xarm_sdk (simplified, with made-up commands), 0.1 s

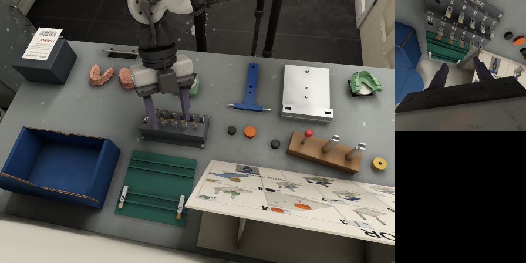R 756 -206 121, 52 2 -85, -34 92 -19, 59. Base. Camera 1018 -112 609, -42 -7 -90, 2 100 -9
arm.set_servo_cartesian([756.5, -205.8, 120.7, -167.4, 28.9, -153.3])
arm.set_gripper_position(460)
base.move(0.0, 0.0, 0.0)

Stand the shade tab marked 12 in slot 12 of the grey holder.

arm.set_servo_cartesian([786.4, -204.5, 114.1, -168.0, 24.5, -144.5])
